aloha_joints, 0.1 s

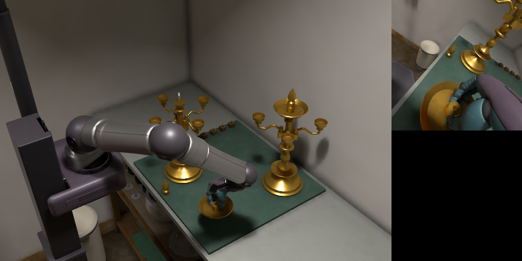R joints 66 72 42 85 -17 62 -116, 414 -200 111, -10 0 -99, -1 100 0, 18, tips 15 27 124, 24 61 125, 5 59 125, -10 43 56, -22 41 51. Torso joints 893. Base. Camera -222 -1135 1258, 42 69 -59, 84 -53 -3
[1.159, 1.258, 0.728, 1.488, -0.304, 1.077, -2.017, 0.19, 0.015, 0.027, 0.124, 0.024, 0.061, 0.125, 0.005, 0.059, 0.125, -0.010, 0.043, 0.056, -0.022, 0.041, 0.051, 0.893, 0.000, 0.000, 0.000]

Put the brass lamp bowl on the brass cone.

[1.218, 1.064, 0.809, 1.659, -0.179, 1.019, -1.855, 0.03, 0.017, 0.051, 0.116, 0.022, 0.049, 0.121, 0.005, 0.050, 0.121, -0.010, 0.044, 0.056, -0.021, 0.041, 0.051, 0.893, 0.000, 0.000, 0.000]
